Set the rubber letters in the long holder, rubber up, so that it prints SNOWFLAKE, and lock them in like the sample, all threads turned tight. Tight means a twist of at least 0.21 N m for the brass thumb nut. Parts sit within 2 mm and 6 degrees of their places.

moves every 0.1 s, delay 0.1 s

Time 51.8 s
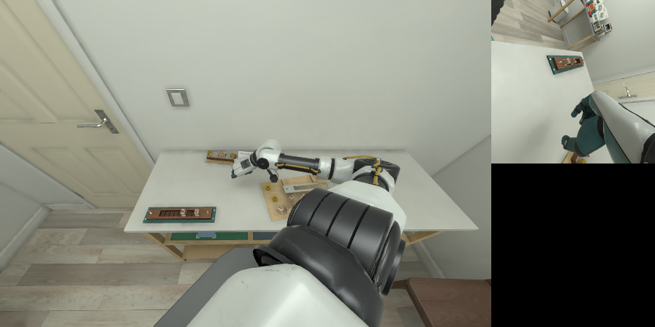C549 R498656364487591540406501467024t515519624i515574625m507544574r490541566l479539560e588589311 E454548

R509498491503521501500
R510499491503522501500
R513499491503525500500
R514498491503528500500
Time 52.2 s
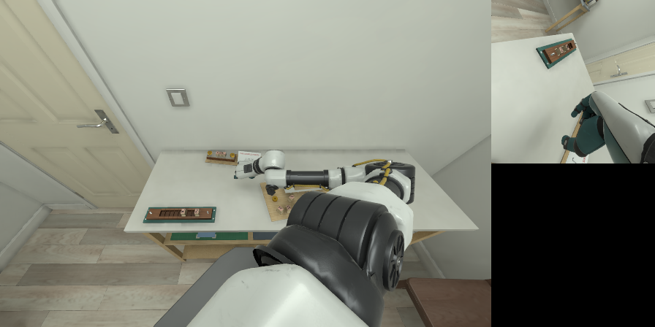C549 R503656360498589546400500495024t515519624i515574625m507544574r490541566l479539560e594586306 E454548

R517498491503534499500
R521498490503542499500
R526498489502548499500
R531498488501554499500
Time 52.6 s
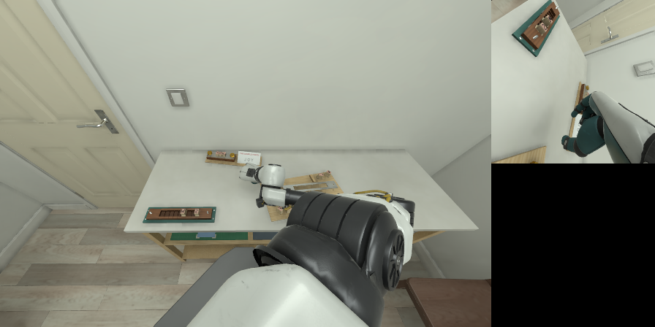C549 R513655356524587542414500550024t515519624i515574625m507544574r490541566l479539560e591607284 E454548

R535499489500558500500
R538500489498560501500
R542501490498561503500
R544502491498559505500
